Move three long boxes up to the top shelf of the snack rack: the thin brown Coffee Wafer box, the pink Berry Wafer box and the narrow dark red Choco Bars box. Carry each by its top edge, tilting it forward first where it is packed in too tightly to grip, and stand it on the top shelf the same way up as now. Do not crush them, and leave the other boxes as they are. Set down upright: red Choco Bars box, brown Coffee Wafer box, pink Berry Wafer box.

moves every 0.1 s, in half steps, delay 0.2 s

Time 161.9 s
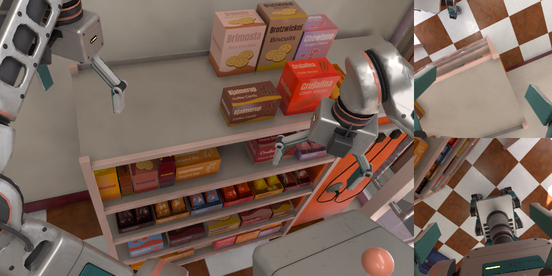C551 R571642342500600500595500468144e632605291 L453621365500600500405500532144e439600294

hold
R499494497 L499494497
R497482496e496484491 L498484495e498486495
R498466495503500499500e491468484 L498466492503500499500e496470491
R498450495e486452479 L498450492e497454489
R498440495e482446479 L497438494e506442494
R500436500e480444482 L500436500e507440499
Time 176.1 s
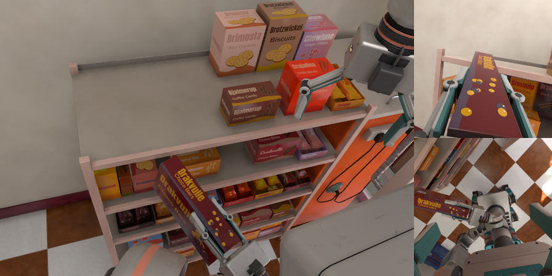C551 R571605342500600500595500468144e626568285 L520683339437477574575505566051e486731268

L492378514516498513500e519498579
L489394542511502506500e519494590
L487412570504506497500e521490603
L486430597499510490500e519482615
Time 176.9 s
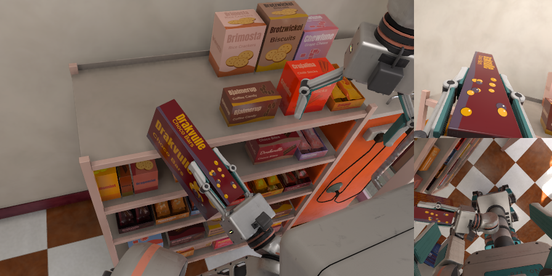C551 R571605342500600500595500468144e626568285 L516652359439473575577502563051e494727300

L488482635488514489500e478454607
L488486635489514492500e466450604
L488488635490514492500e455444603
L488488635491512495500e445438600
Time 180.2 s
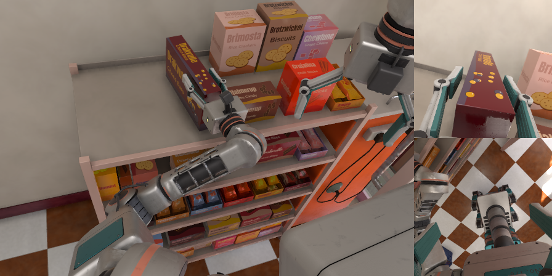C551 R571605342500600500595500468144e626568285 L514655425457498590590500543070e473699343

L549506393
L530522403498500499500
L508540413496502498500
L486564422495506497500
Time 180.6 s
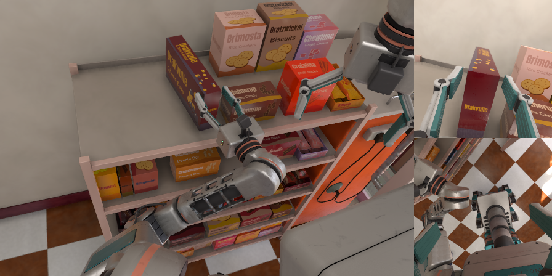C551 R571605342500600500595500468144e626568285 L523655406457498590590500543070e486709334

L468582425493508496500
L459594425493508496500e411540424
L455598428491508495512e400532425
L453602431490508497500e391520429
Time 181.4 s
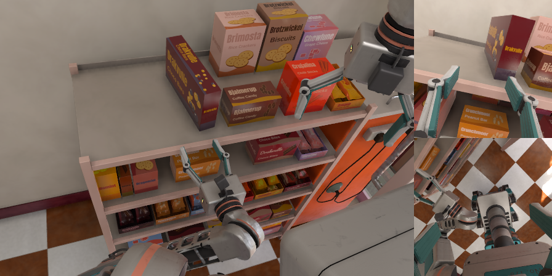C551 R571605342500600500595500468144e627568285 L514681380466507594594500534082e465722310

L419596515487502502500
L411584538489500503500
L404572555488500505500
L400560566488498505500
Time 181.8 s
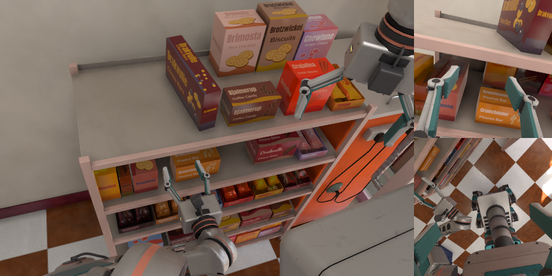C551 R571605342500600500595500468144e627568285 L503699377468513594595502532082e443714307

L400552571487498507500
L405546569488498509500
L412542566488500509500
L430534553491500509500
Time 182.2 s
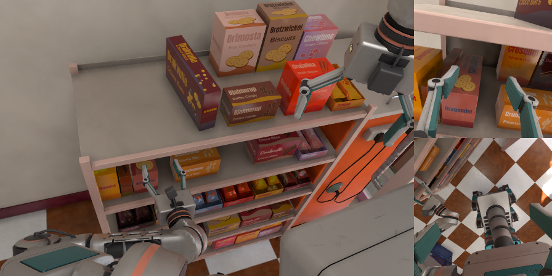C551 R571605342500600500595500468144e627568285 L487711388468517593595507532082e424696314

L449524538493502505500
L473514520
L488506509
hold
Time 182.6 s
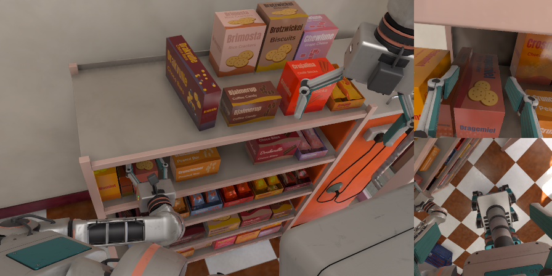C551 R571605342500600500595500468144e626568285 L474717398467520592594513531082e416685316

hold
hold
L502508501e503500506
L501516503
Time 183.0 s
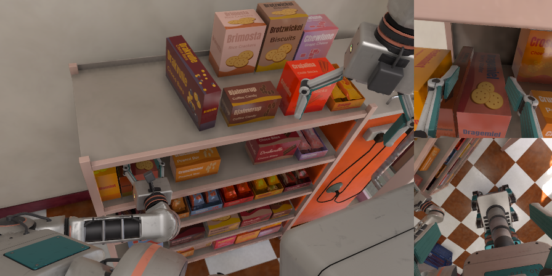C551 R571605342500600500595500468144e626568285 L472718399467521592594514531082e415683315

L501520503
L501518503
L508512502
L514510503
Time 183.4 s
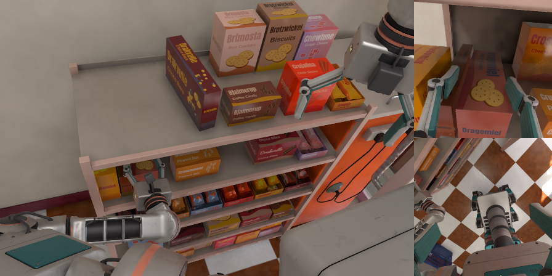C551 R571605342500600500595500468144e626568285 L472720399467520592594514531082e416683316

L523510508
L527510508
L526512507497500496500
L522516505501500489500
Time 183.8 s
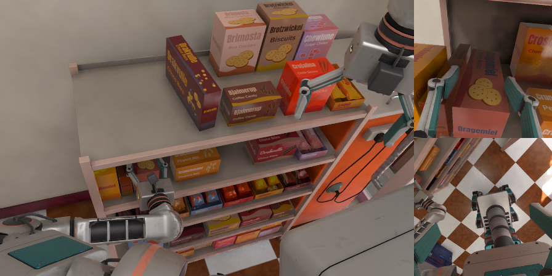C551 R571605342500600500595500468144e626568285 L475720400467520592594513531082e418686317

L511518501504500480500
L503520499506500472500
L500512500508500468500
L502504501506500472500
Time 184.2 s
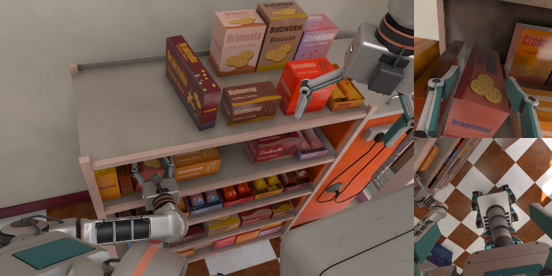C551 R571605342500600500595500468144e626568285 L478722401469520593595504531082e420689317

L504498502503500481500
hold
hold
L500498500501500498500
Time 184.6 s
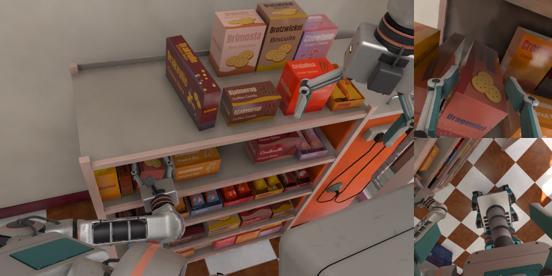C551 R571605342500600500595500468144e626568285 L479722401472521594594489531082e419688316

hold
L500500500
hold
L502500501501500503507
L504500502503500504500
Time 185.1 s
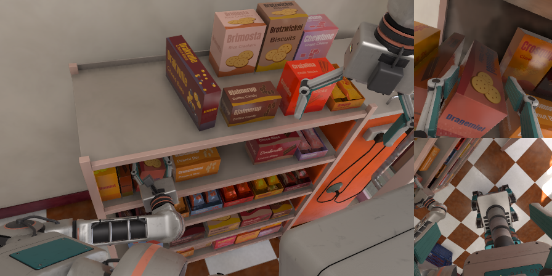C551 R571605342500600500595500468144e626568285 L479722401472521594594488531083e419688316

L503500504505500507500
L504498505507498508500
L504498505507498508500
L504498505507498508500
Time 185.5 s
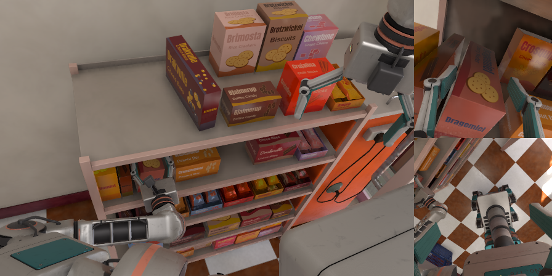C551 R571605342500600500595500468144e626568285 L479722401471519594594489531090e420689316

L503498506507500508500
L503498506509500509500
L502500508507500513500
L500508512502498517500
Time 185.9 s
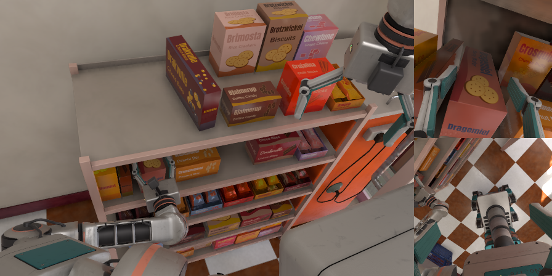C551 R571605342500600500595500468144e626568285 L479722402469513594595493532090e422692316

L498514517497500519500
L494520519493500521500
L491520520492500523500
L491522520491500525500
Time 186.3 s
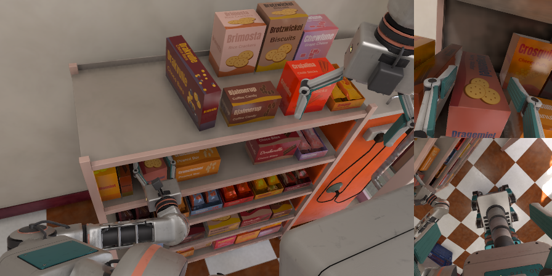C551 R571605342500600500595500468144e626568285 L480723404468509594595501532090e424694316

L494520519492500523500e508498511
L493518517492500519500
L495514513495500513500
hold
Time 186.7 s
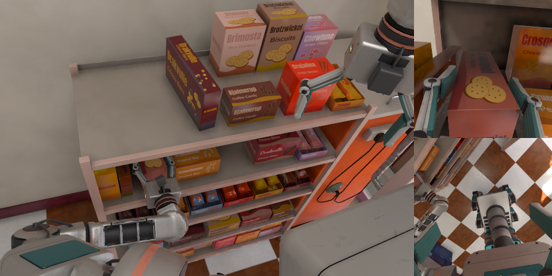C551 R571605342500600500595500468144e626568285 L478727408466508594593517532090e426694318

hold
hold
hold
L502502501502500496500
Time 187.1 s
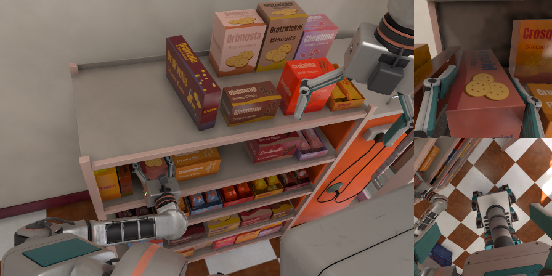C551 R571605342500600500595500468144e627568285 L478728409466508594592522532090e426694318

L500502500502498492500
L499504502505494487500
L499506502506490481500
L497508501508488477500
L497506501509488475500
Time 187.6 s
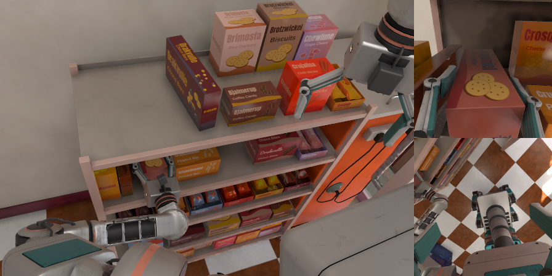C551 R571605342500600500595500468144e627568285 L478728409464508593593517534090e427695318

L497506501509490480500
L497504501506492485500
hold
L500500500502498496500
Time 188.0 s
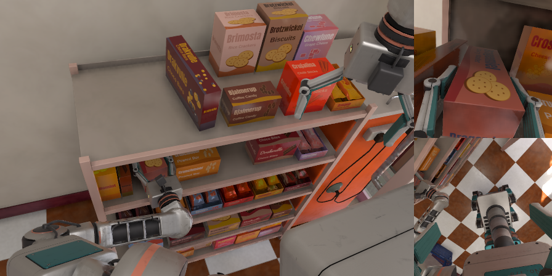C551 R571605342500600500595500468144e627568285 L477729409459509591591503541090e430698318

hold
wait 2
L500500500500500500488
hold
hold
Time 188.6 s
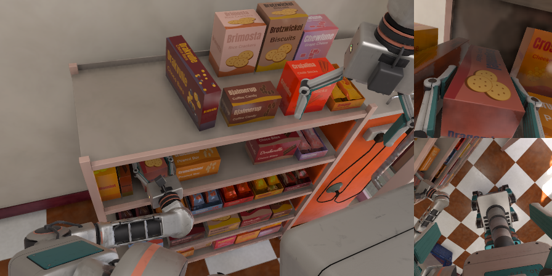C551 R571605342500600500595500468144e627568285 L477730409458509590591500542090e430699318

hold
L501498498502500501497
L503494495505500503500
L505488491511498506500
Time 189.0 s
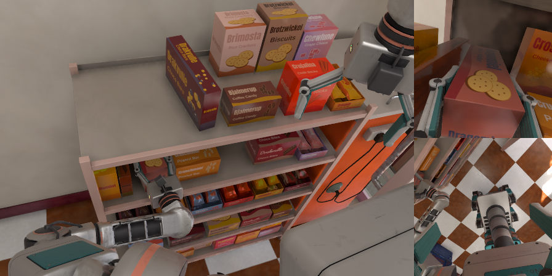C551 R571605342500600500595500468144e627568285 L477730409458509590591500542079e430699318

L505482487514498508500
L509476480518498510500
L515470469521500511500
L517470464521500511500
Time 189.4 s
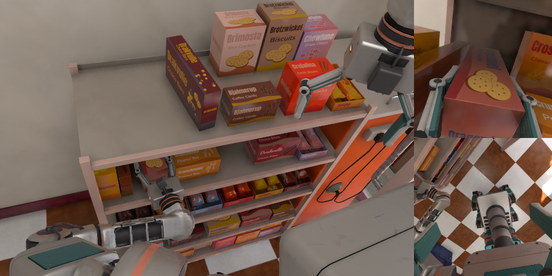C551 R571605342500600500595500468144e627568285 L477728408457504590590500543079e431700317

L515472467520500509500
L511480476
L507488488508500502500
L503492495504500502500
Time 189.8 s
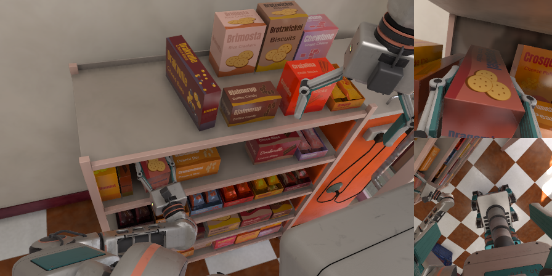C551 R571605342500600500595500468144e627568285 L480724403457491590590500543079e433704314

hold
L500498500
L500500500502500501500
hold
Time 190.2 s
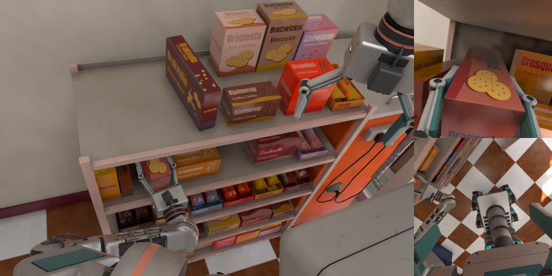C551 R571605342500600500595500468144e627568285 L481722401458489590590500543079e433705313

L501498498
L507494488502498501500
L513488473500496500500
L526482444498494499500e514526474
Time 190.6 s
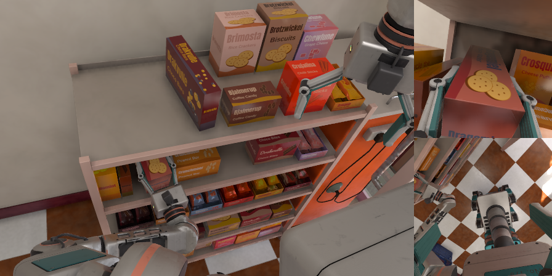C551 R571605342500600500595500468144e627568285 L481722401457488590590500543079e434705313

L540476419495492497500e525542454
L551474398495490497500
L555472387496488495500
L556474380497488496500
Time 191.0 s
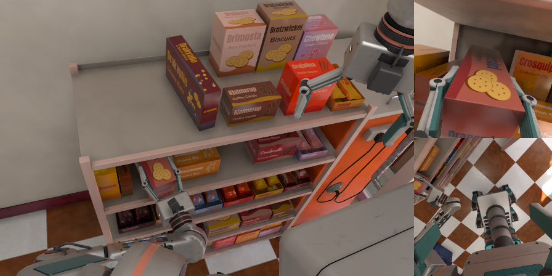C551 R571605342500600500595500468144e626568285 L485720391454491588589500546079e436709309

L555474378496488498500
L554474377496486500500
L554472377496484500500
L551466377497484501500
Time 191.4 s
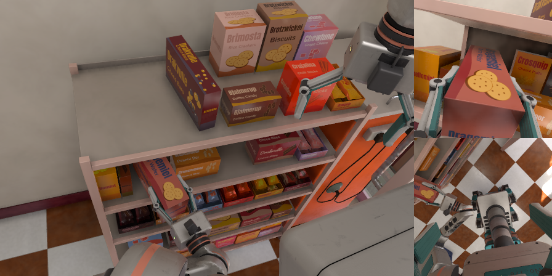C551 R571605342500600500595500468144e626568285 L495715371448496585585500552079e446721292

L549456381501484503500
L542436393503484506500
L536416408507482508500
L527392433512484511500
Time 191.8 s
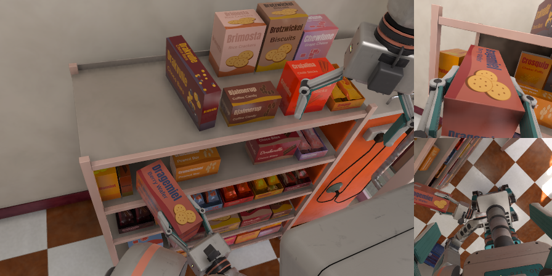C551 R571605342500600500595500468144e626568285 L503710351440497580580502560079e463728270

L520376451518486512500
L512366474524488515500e554506514
L507364492525490516500e539510553
L499372515522492514500e526514590
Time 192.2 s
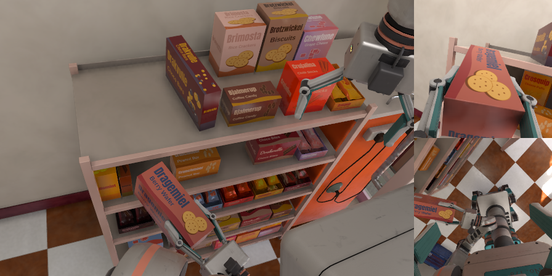C551 R571605342500600500595500468144e626568285 L507689339433487573574501568079e481729256

L493386537518496510500e520510605
L484406567507502504500e516506613
L477424592499508497500e511500618
L471444612492512493500e503494620
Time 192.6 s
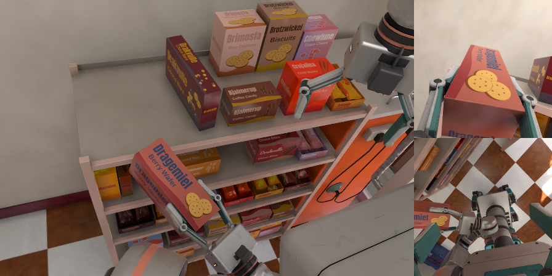C551 R571605342500600500595500468144e626568285 L507669344432476569571499570079e486731272

L468458621489516492500e491488621
L467470628487518491500e479480618
L466478629484520491500e465474618
L465482631486520492500e454464614
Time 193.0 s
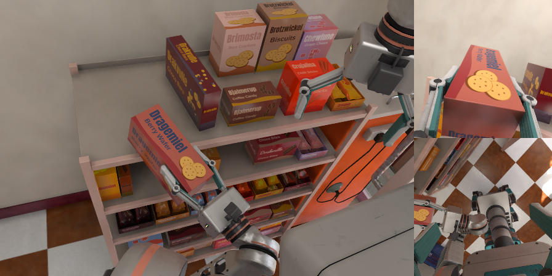C551 R571605342500600500595500468144e626568285 L502661361435483574576499565079e487730287

L465484631486518492500e440458613
L465484631488518493500e426450610
L465490631488518493500e414442603
L465500631489518494500e400436591
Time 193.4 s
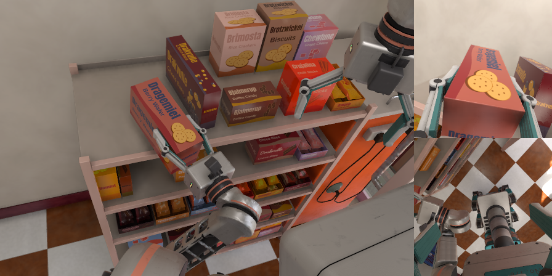C551 R571605342500600500595500468144e627568285 L496657386444494583583500556079e478723312

L466510629488518493500e393430579
L469524615489516494500
L475534596489512494500
L482540566491508495500
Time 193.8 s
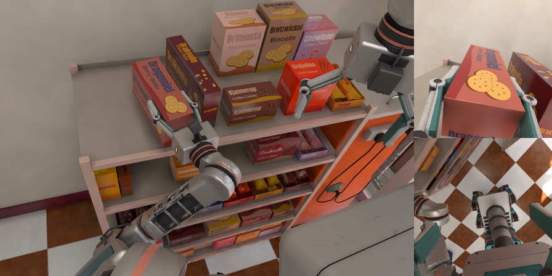C551 R571605342500600500595500468144e627568285 L491658405452501588588500548079e467715323

L489538537
L493528517496502498500
hold
hold
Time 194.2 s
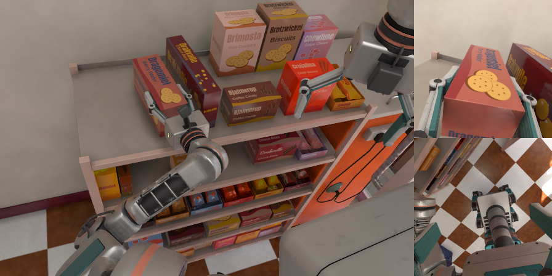C551 R571605342500600500595500468144e626568285 L489664417456507590590500544079e455708327

hold
hold
L500504500500500500516
hold
hold
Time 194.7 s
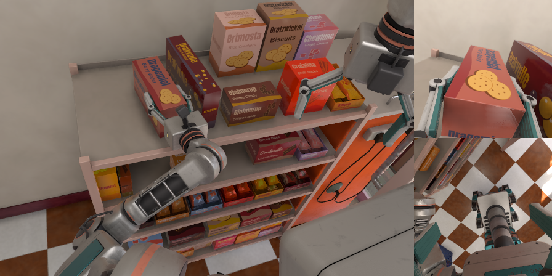C551 R571605342500600500595500468144e626568285 L488665417456508590590500544079e455708327

L501502498
hold
hold
L504500493
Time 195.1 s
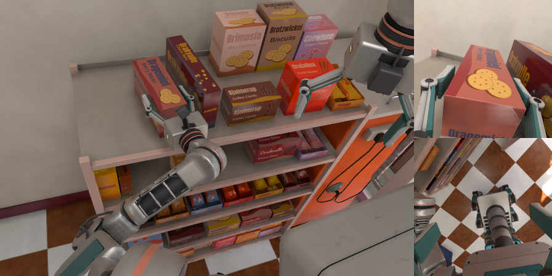C551 R571605342500600500595500468144e626568285 L488665417456508590590500544095e455708327

L508500481
L521500457
L536500431
L549500406
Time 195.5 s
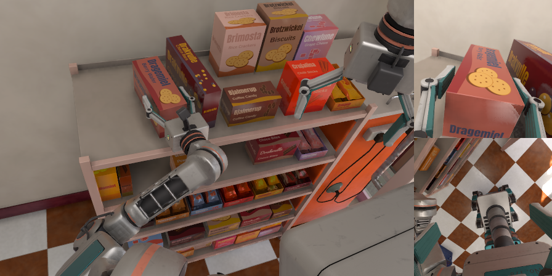C551 R571605342500600500595500468144e626568285 L489665415456508590590500544095e455709327

L555502391
L551512389
L543532391502498501500
L530556398504496502500e518546405
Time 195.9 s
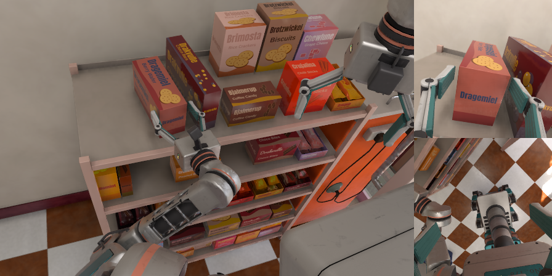C551 R571605342500600500595500468144e626568285 L498666397457508590590500543095e469719317

L521576402
L509594412504498502460
L496606423501502503460
L478616445496506503460
